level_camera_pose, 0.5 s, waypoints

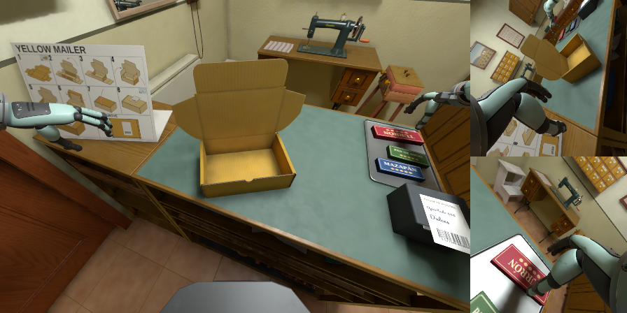R 593 356 454, -1 100 0, 25 1 97, 74, tips 13 -4 105, 17 82 106, 3 83 105. L -303 256 256, 4 97 24, -82 17 -55, 52, tips 12 -7 105, 18 -71 105, 4 -72 105. Base. Head 0 40. Camera 448, 0 78 63, 100 0 0
R648589364499600500525501597074t500500500i500500500m500500500 L424564314504597524418517445052t500500500i500500500m500500500 B500500500 E500500

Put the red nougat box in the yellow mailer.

R649594364499600500525500597074i500501500 L424564314504597524418517445053 B499500500 E501500
